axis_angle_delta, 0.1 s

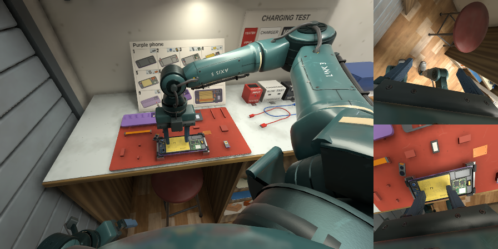R 394 -230 917, 0 0 -100, -47 -88 0, 52. L 325 54 689, 10 -38 -92, 4 -92 38, 110. Base. Head -37 42. Camera 96 -50 1291, 60 -45 -67, -60 -80 0

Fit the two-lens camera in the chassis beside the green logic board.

right position: 0.8 0.3 1.2; rotation: 0.00 0.00 -1.00 9.5
left position: 0.0 0.0 0.0
base: 0.0 0.0 0.0
head: 0.1 0.0
